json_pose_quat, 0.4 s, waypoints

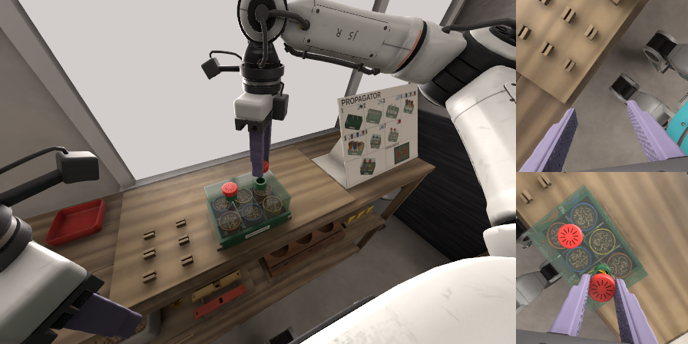R 428 -160 992, 0 0 -100, 74 -67 0, 34. L 274 137 950, 0 0 -100, -67 -74 0, 70. Base. Camera 148 -33 1245, 69 -29 -66, -39 -92 0
{"right": {"position": [0.428, -0.160, 0.992], "rotation": [0.000, -0.915, -0.404, 0.002], "gripper": 0.034}, "left": {"position": [0.274, 0.137, 0.950], "rotation": [0.000, -0.932, 0.361, 0.001], "gripper": 0.070}, "base": [0.000, 0.000, 0.000]}

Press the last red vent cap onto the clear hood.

{"right": {"position": [0.428, -0.160, 0.983], "rotation": [0.001, -0.915, -0.405, 0.000], "gripper": 0.000}, "left": {"position": [0.274, 0.136, 0.950]}}
